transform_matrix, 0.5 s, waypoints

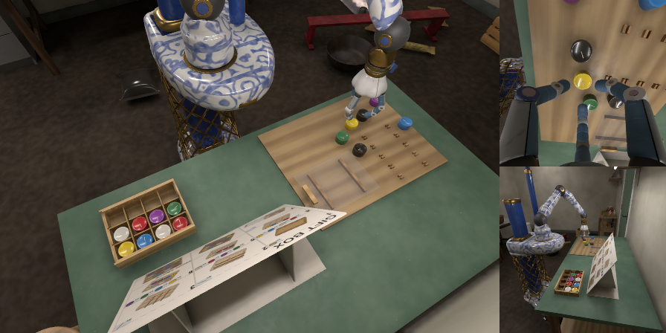R 382 328 859, 1 0 -100, 94 -34 1, 44, tips 0 -31 146, 26 15 146, -26 15 146. Base. Camera 754 -242 1511, -46 25 -85, 47 88 0
matrix: 0.340 0.940 0.013 0.382 0.940 -0.340 -0.002 0.328 0.002 0.013 -1.000 0.859; gripper: 0.044; thumb: 0.000 -0.031 0.146; index: 0.026 0.015 0.146; middle: -0.026 0.015 0.146
base: 0.000 0.000 0.000

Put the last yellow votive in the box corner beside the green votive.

matrix: 0.340 0.940 0.011 0.383 0.940 -0.340 -0.004 0.326 0.000 0.012 -1.000 0.812; gripper: 0.048; thumb: 0.000 -0.032 0.146; index: 0.028 0.016 0.146; middle: -0.028 0.016 0.146
